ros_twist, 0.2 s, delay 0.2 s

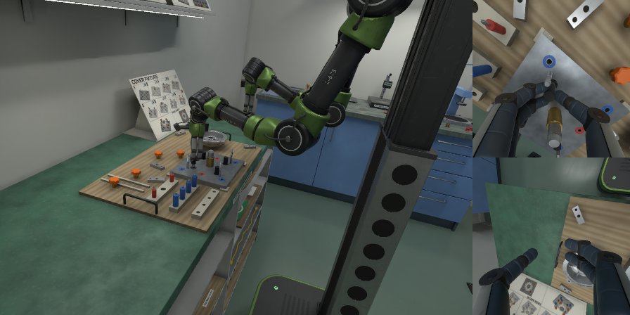R 468 -339 204, 9 -33 -94, -24 91 -34, 42, tips 0 -30 145, 12 29 147, -12 29 147. L 555 38 77, -1 7 -100, 56 -82 -6, 7, tips 0 13 144, 12 -13 146, -12 -10 145. Base. Camera 142 983 560, 23 -88 -41, -94 -31 12

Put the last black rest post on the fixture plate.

right_twist: {linear: {x: 0.000, y: 0.000, z: 0.000}, angular: {x: 0.00, y: 0.00, z: 0.00}}
right_gripper: {position: 0.042}
right_thumb: {thumb_x: 0.000, thumb_y: 0.000, thumb_z: 0.000}
right_index: {index_x: 0.000, index_y: 0.000, index_z: 0.000}
right_middle: {middle_x: 0.000, middle_y: 0.000, middle_z: 0.000}
left_twist: {linear: {x: 0.002, y: 0.000, z: -0.021}, angular: {x: 0.00, y: 0.00, z: 0.00}}
left_gripper: {position: 0.000}
left_thumb: {thumb_x: 0.000, thumb_y: 0.000, thumb_z: 0.000}
left_index: {index_x: 0.000, index_y: 0.000, index_z: 0.000}
left_middle: {middle_x: 0.000, middle_y: 0.000, middle_z: 0.000}
cmd_vel: {linear: {x: 0.000, y: 0.000}, angular: {z: 0.00}}
